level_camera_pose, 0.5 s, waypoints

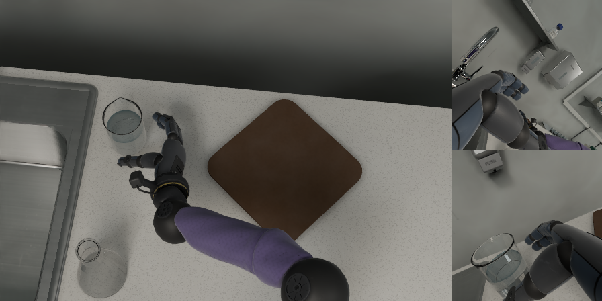R -148 1229 557, -69 50 53, 61 1 79, 83, tips 17 -11 104, 26 92 107, 7 92 107. L -440 977 245, 100 1 7, 7 0 -100, 83, tips 17 11 104, 26 -92 107, 7 -92 107. Camera 1291, 0 92 40, 100 0 0
R463807389431550553561501579083t500500500i500500500m500500500 L390744311600501507507500400083t500500500i500500500m500500500

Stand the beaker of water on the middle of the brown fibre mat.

R456812395431549553561501579080t500507502i500494501m500496501 L390744311600500507507500400083
